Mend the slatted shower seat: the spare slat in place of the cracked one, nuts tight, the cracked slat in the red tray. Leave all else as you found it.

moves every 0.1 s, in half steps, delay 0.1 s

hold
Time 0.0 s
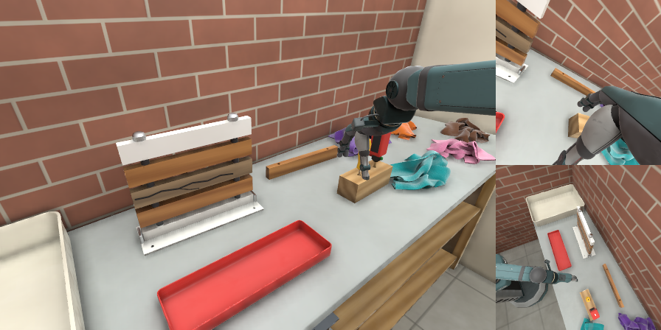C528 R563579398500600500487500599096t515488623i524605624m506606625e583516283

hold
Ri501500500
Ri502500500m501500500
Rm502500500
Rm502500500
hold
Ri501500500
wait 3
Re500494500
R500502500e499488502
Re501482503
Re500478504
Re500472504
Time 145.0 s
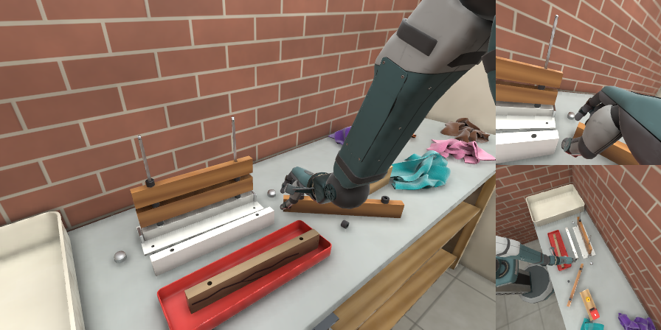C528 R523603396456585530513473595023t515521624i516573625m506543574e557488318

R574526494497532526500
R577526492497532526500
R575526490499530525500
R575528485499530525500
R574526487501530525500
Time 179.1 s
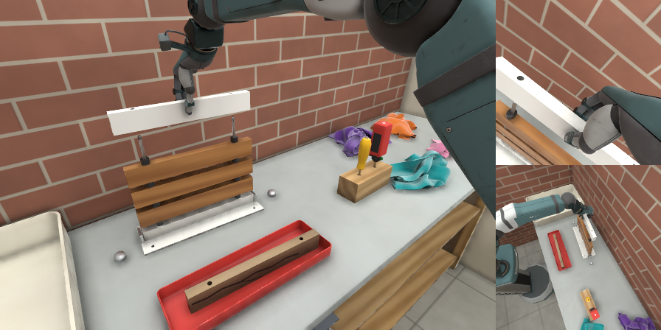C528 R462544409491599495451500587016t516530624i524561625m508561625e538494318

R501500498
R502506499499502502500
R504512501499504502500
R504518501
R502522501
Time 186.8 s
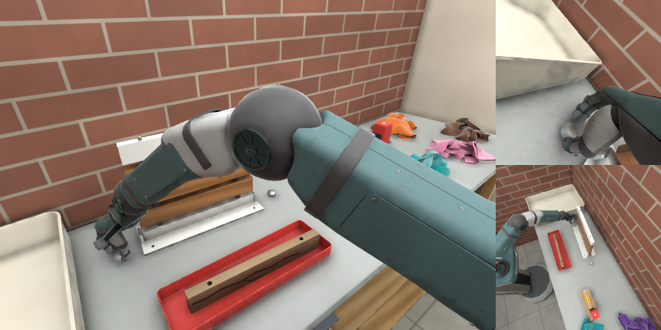C528 R416624372498600501416497555036t515522624i524573625m506573625e506525317

Ri500501500m500501500
hold
Rm500501500
Rt500504500i500496500m500495500
Rm500496500
Rm500495500
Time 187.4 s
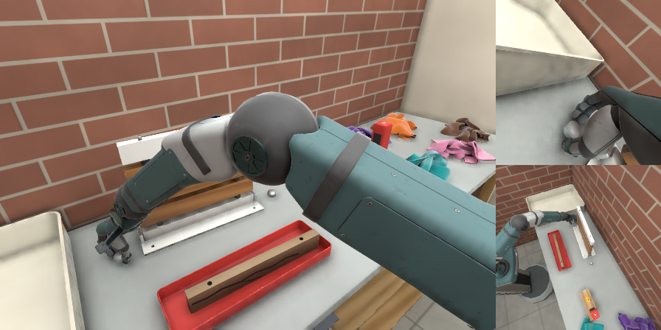C528 R416625372498600502416497555036t515522624i524573625m506572625e506527318

Rt500503500i500496500m500495500
hold
Rt500503500i500496500m500495500
Rt500503500i500496500m500495500
Rt500498500m501500500
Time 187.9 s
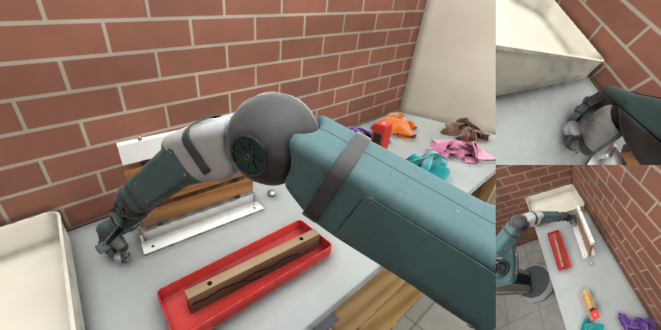C528 R416625372498600502416497555025t516526624i524566625m506565625e506527318

Ri500496500
Ri500496500
Rt500503500i500501500m499498500
Rt500507499i499499499m499496499
R502494501t500506499i499500499
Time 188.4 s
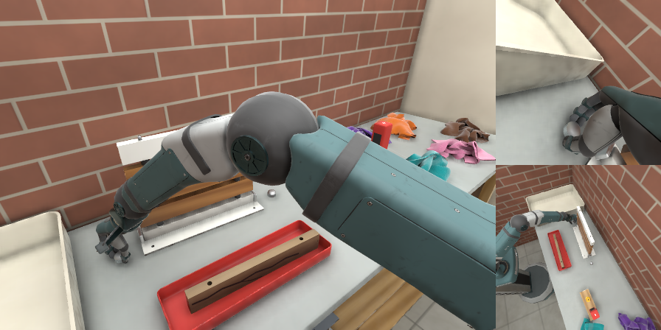C528 R416625372498600502416497555025t515524624i524563625m507565625e506527318

R502466501i500498499
R500432500t500505499i500497500m500497499
R500402500t500506499m500496499
R502390501t500507499
R503384503t500508499i499496499
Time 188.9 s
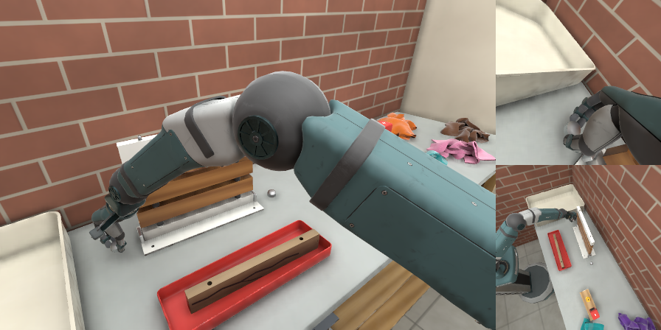C528 R416614372497600502416497555022t515526624i524563625m506563625e508520316

R505382504500502500500t500509498m500495498
R505384505t500509498
R506384508t500511498i499494499m500493498
R508384508500502500500
R509386511
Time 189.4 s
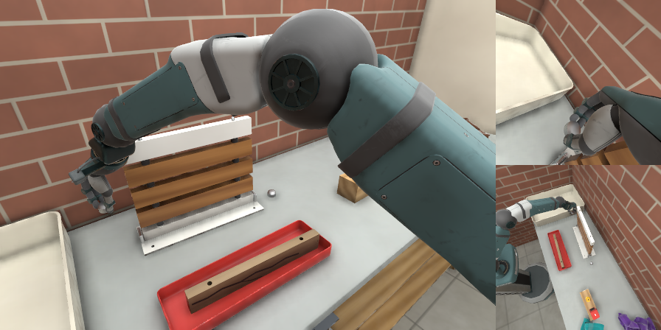C528 R417584373497600502417497555021t515527624i523563625m506563625e515508312

R513386514500504500500
R516386519
R524392525500506500500
R534400536500508500500
R550420553500512500500
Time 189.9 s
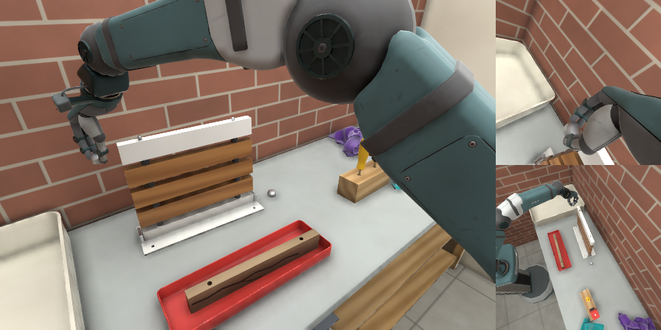C528 R421555377497600502419496558021t515527625i523562626m507562626e520502311

R561442566500514500500
R569470575501516498500
R567494574501514498500
R549520555500512500500
R530534533
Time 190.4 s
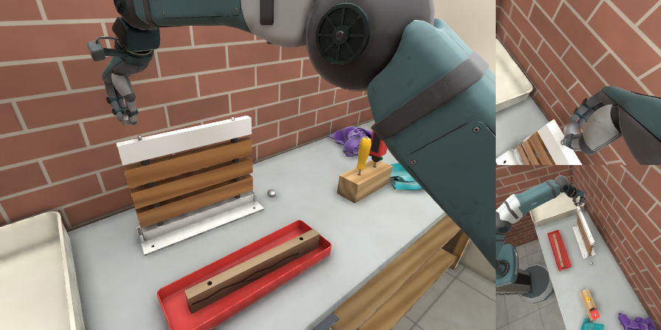C528 R435543393498600502426497567021t515527625i523562626m507562626e526501316

R515528514
hold
R502500501500500500500
hold
hold
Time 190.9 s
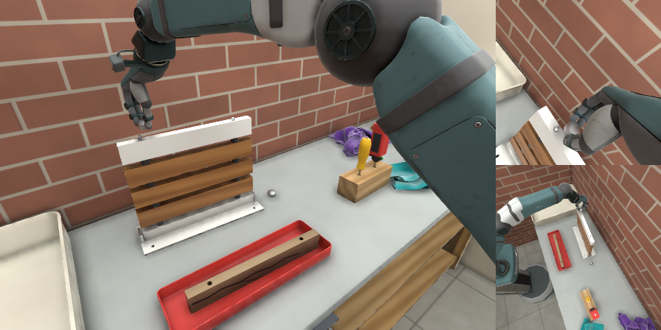C528 R439547397498600502428497570021t515527625i523562626m507562626e527501317

R495500495
R489504489500498500500
R485508486500496500500
R485514486
R492514492500498500500
R497512497
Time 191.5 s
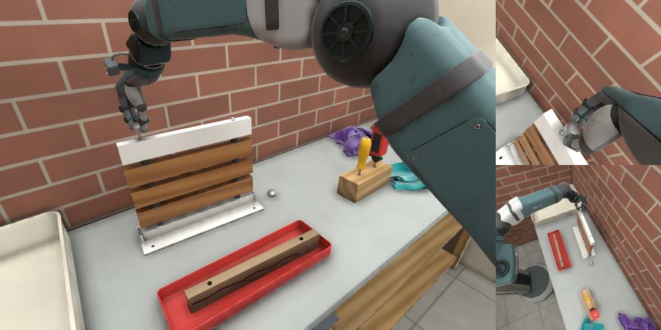C528 R437549395497600502427497568021t515527625i523562626m507562626e527501317

R500508500
R500506500
R501504498
R501504498
hold
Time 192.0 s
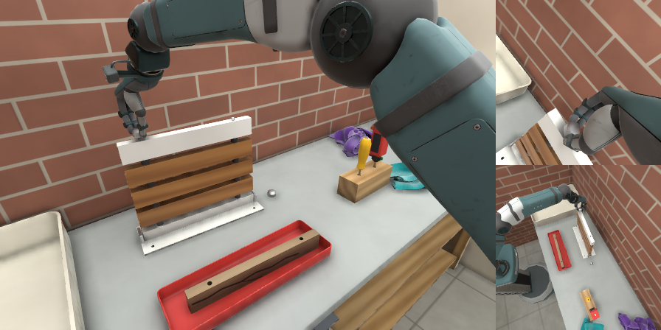C528 R436551394497600502427497568021t515527625i523562626m507562626e526501316

R502502501
R502502501
R502504501
hold
hold
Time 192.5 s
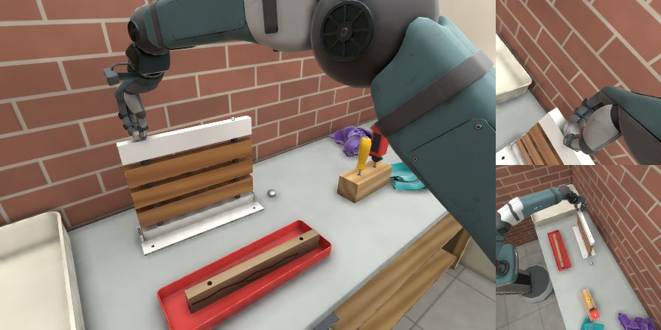C528 R436552394497600502427497568021t515527625i523562626m507562626e526501316

Rt500508498i500496499m500495498
Rt500503499i500499499m500498499
Rt500499500i500501500m500501500
Rt500497500i499503500m500503500
Rt500495500i499505500m500505500
Rt500493500i500509500m500509500
Rt500497500m500507500
Rt500500499i501503500m500503500
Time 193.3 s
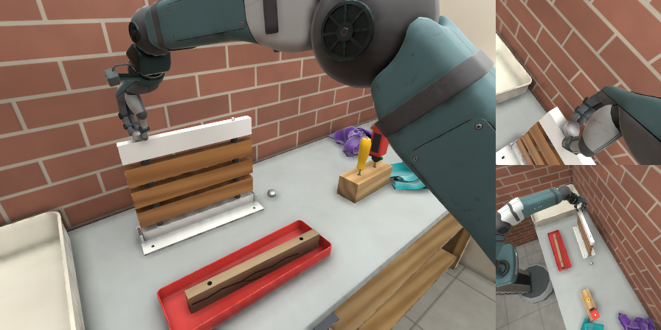C528 R436553394498600502427497568032t515522625i523569626m507569626e526501316

R503500505t500502500
R526500526500506500500
R547500546500510500500m500500499
R539500538500508500500
hold
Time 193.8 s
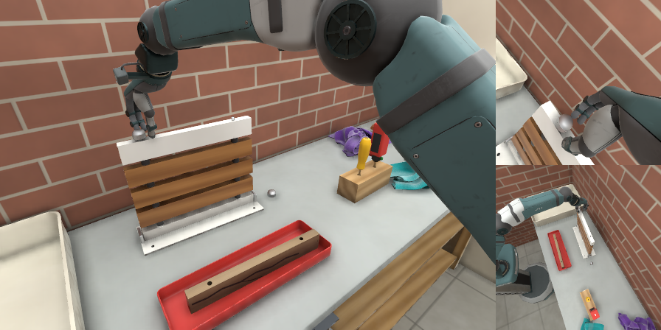C528 R441553399498600502429497571035t515522625i524572626m507572626e528500318

hold
R502500501
Rt500506500i500494500m500496501
hold
Rm500495500
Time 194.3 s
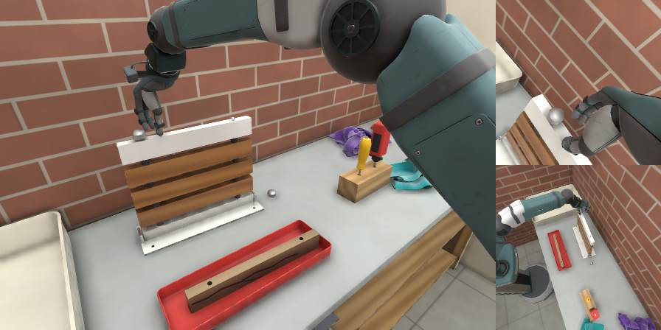C528 R443553401498600502430497572033t515523625i524570626m507571625e529500318

Rt500504499i499496499
Rt499500500i500499500
hold
Rt500499500i500501500
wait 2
R473500486500496500500
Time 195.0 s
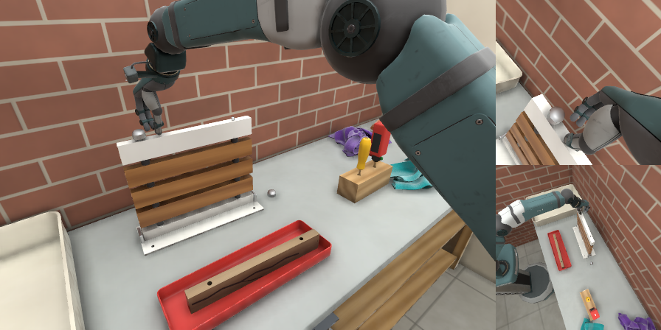C528 R443553401498600502430497572023t515528624i524565625m507566625e529500318

R448500469500492500500
R434500445500488500500
R442500432500486500500
R470500442
R507502475500498500500t503505500
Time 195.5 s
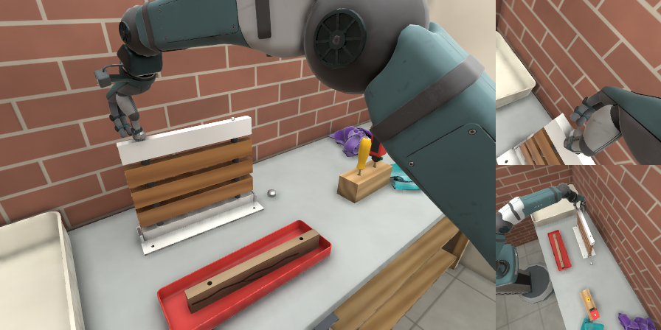C528 R431553390498600502424497565026t514526625i524566625m507566625e524502316

R550500522499508502500t501501500
R568498556499514502500
R552502566500514500500m499495499
R530502558m499492498
R485498517500500500500i499495499m499498499
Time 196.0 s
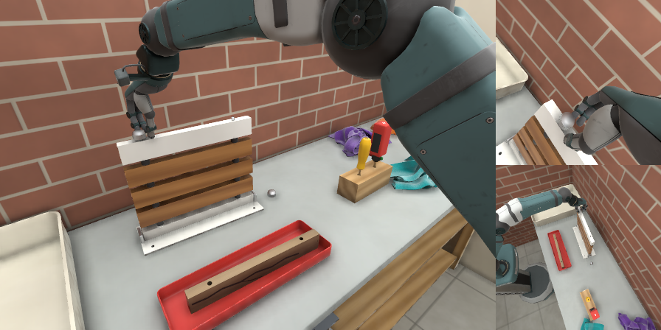C528 R441553398497600502429496570025t515528624i524568626m507566626e529499316

R447500473500492500500
R438500439500486500500m500501500
R453500431500486500500t503502500
R486502455500494500500t506507499
R527502493500502500500
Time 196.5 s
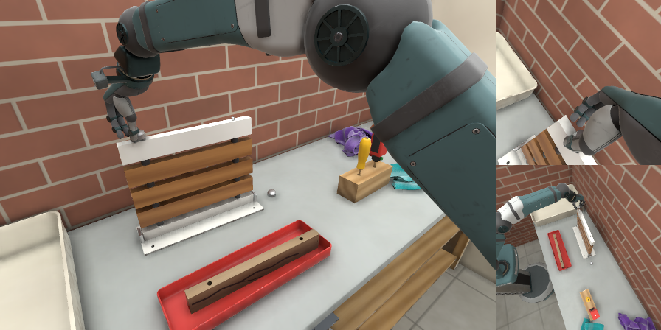C528 R431553389497600502424496565024t515526625i524565625m506566625e525501315

R560498539500510500500t500501500
R565498566500514500500
R544502566498512499500m499492498
R513500543
R468500497500496500500
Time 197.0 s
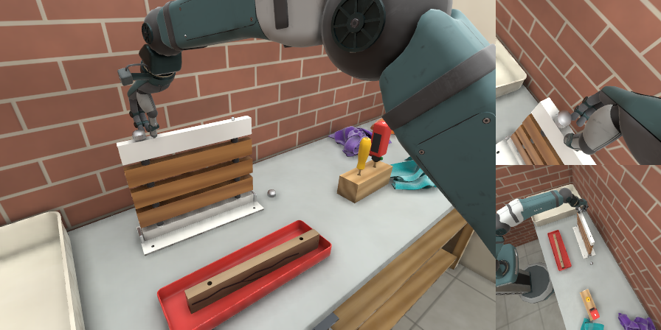C528 R442553399497600502429497571023t515528624i524566625m507566625e529499317

R437502456500488500500
R443500435500486500500
R464498436500490500500t506504500
R502500471500498500500t505506499
R544500512500506500500t501502499
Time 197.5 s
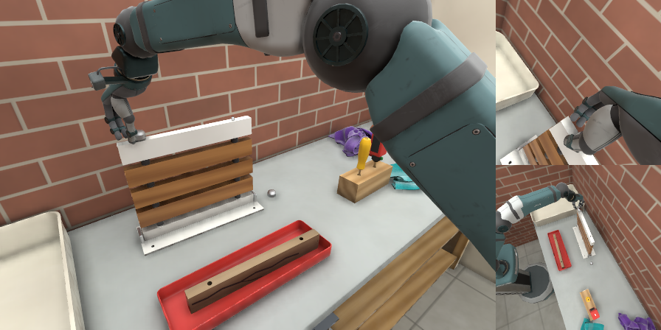C528 R431553388498600502424497565024t515527625i524565625m507565625e524501315

R565498551499512502500
R560502568500514500500t499499500m499497499
R532502559500510500500m499491498
R496500528500502500500i499494499m500497500
R454500479500492500500i500499500m500499500
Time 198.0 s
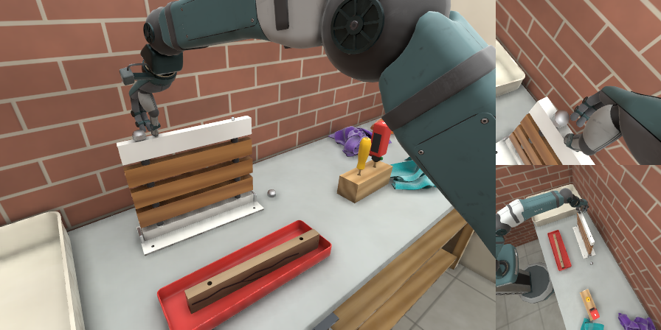C528 R441553399497600502429496571023t515528624i524566625m507565625e529500317

R434500445500486500500m500501500
R452500435500488500500
R476500446500492500500t507507500
R520500487500502500500
R556498530500510500500t501501500
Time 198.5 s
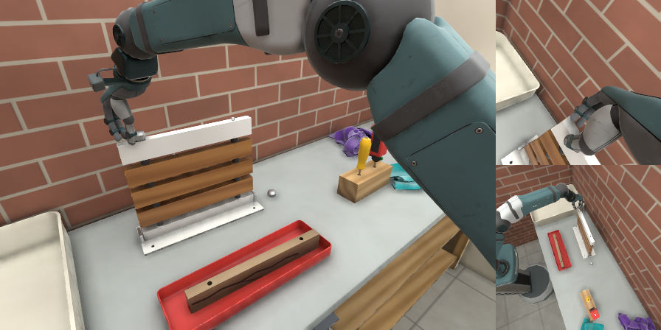C528 R431553388498600502424497565024t515527624i524566625m507566625e525501314

R564500561500514500500
R551502570500514500500m499493498
R518500547500508500500m499494498
R477498508500498500500m500499500
R442502461501490498500
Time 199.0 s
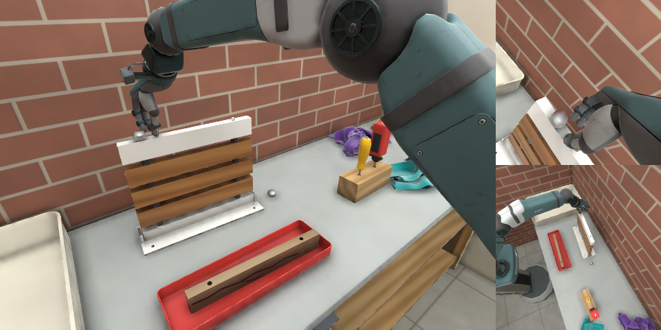C528 R441553400497600502429496571023t515528624i524566626m506565625e528500318

R436502437500486500500
R461500437500488500500
R491500458t506507499
R536500506500504500500t501503500
R564498545499512502500t500501500
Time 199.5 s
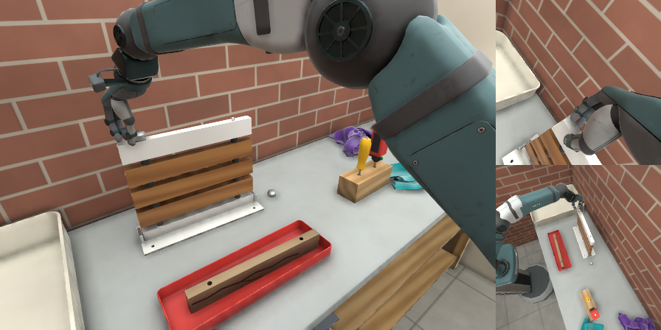C528 R432553388498600502424497565023t516528624i524566625m507566625e525500314

R559500566500514500500
R544502566500512500500m498492498
R527500545500508500500i498493499m499497499
R512500518i499498500
hold
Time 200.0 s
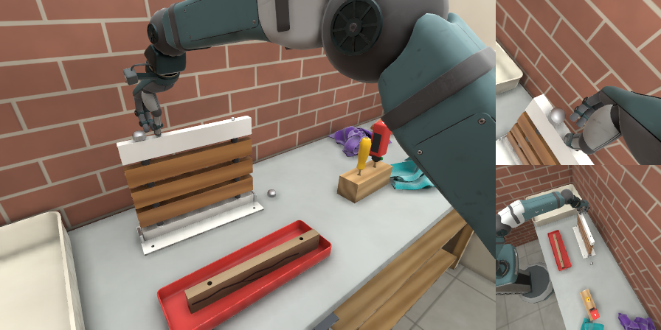C528 R443553401497600502430496572022t515528624i524565626m506565625e529500318

Ri500501500
hold
hold
R475500487500496500500
R448500471500492500500
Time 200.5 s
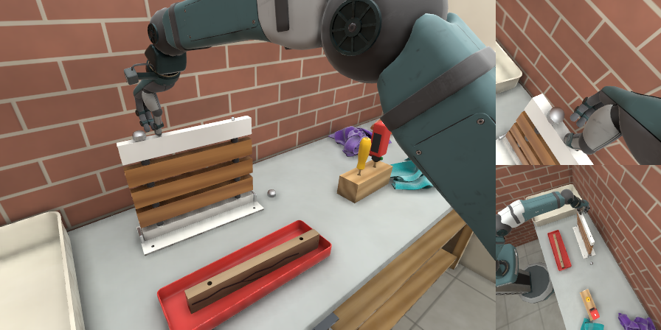C528 R443553401497600503430496572023t515528624i523566626m506565625e529500318

R434502447500486500500
R442502432500486500500
R471500440t507505500
R507500473t505505499
R550500522500508500500t501501500
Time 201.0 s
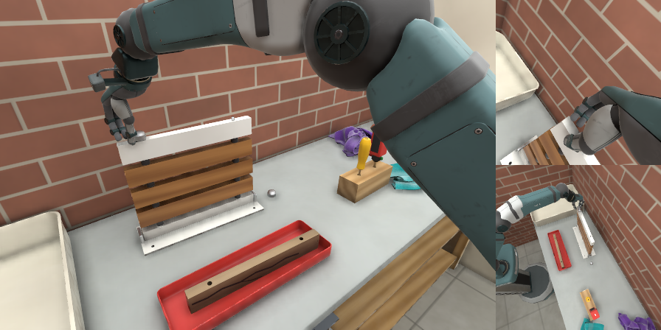C528 R431554388497600502424496565024t515527625i523566626m506565625e525501315

R568498556500514500500
R552502568498514499500
R530502558i499495499m500493498
R485500517500500500500m500499500
R448500471500490500500
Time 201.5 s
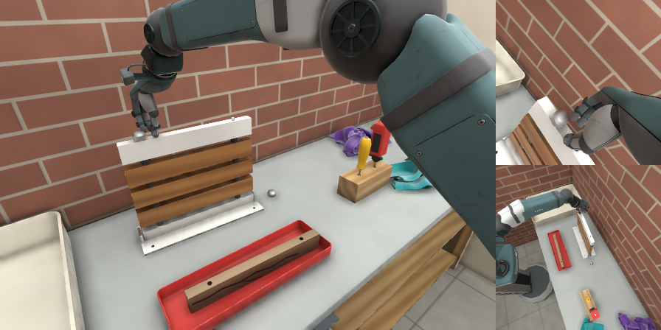C528 R441553400498600502430497571023t516528625i524566626m506565625e528500318

R438500439500486500500
R453498431500486500500
R485500456500494500500t506507499
R527500493500502500500t502503499
R560500539499512502500t500501500
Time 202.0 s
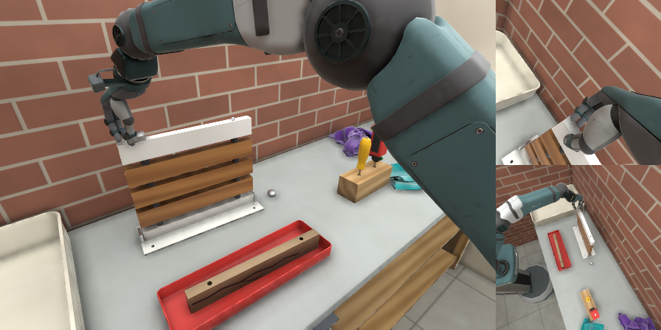C528 R432554388498600502424497565023t516528624i523565625m506566625e525501314

R565500566499516502500
R544502566500512500500
R513500543m500496499
R468498497500496500500
R437502456500488500500m500500499
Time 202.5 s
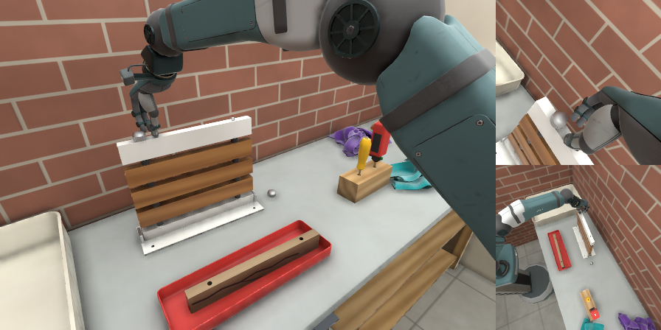C528 R441553400497600502429496571023t515528625i524565625m506566626e528501318

R443500435500486500500
R464500436500488500500m500501500
R502500469500498500500t505507499
R542500512500506500500t501502500
R565498551500514500500
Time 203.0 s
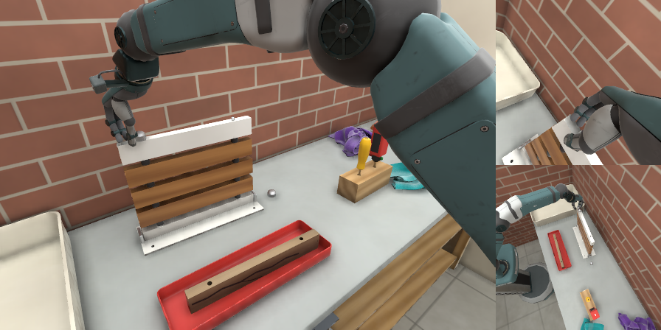C528 R433554389497600502424496565023t515528624i524565625m506566625e525500314

R559502570500514500500m499496499
R532502559m499491498
R496498528m500497500
R454500479500494500500
R434502445500486500500m500501500
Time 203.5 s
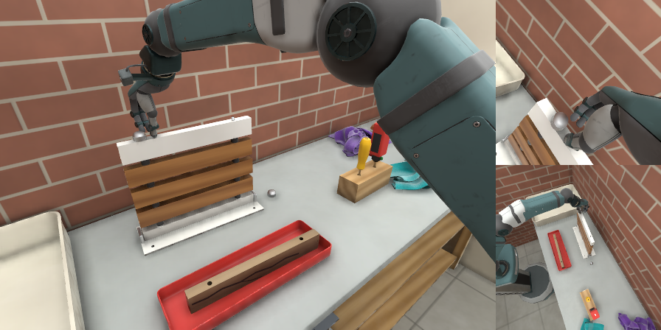C528 R439553399497600502429496570022t515528625i524565625m506565625e528501318

R452500435500486500500
R476500444500492500500t509506499
R518500486500502500500
R556498530500510500500t501501500
R564500561500514500500t499500500
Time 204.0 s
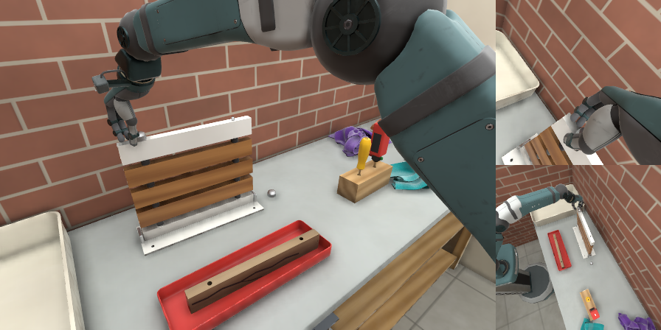C528 R434554389497600502425496566024t516528624i524565625m507568626e526499314

R553502571500514500500m499493498
R522500550498508499500m499492498
R480498511500498500500m500498499
R444502464501490498500
R436502437500486500500m500501500
